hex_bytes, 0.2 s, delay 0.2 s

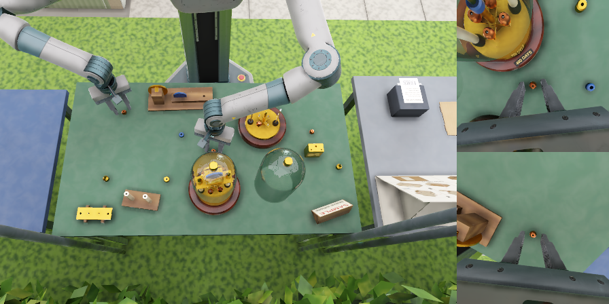R -378 1148 584, 1 100 -1, -90 1 -45, 40. L -21 1168 423, -3 99 -11, -95 1 31, 40. Base. Camera 1189, 3 94 34, 100 -3 0

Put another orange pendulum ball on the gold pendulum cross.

800800800800800800AF78007FF8007F48057FEAF3800800800
